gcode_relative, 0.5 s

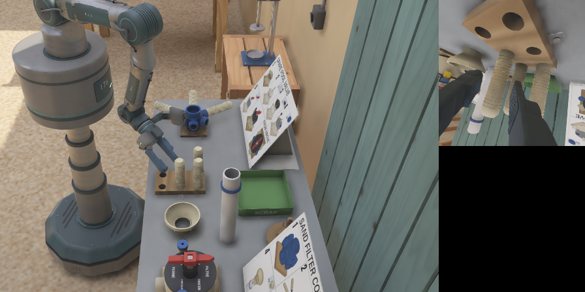R 518 -232 98, 79 -41 -46, 46 89 0, 47. Base. Camera 899 -1351 1192, -15 74 -65, 97 22 3

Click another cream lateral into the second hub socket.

G91 G1 X33.1 Y-22.6 Z-20.6
